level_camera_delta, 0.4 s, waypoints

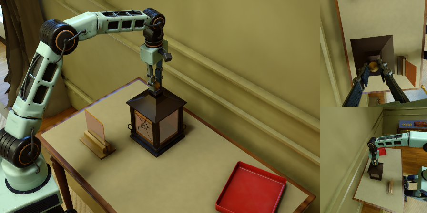R -34 983 1241, 1 100 0, -61 0 -79, 28. Base. Camera 1285, -1 66 75, 100 2 0

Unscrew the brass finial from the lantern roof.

R500500501500398501491
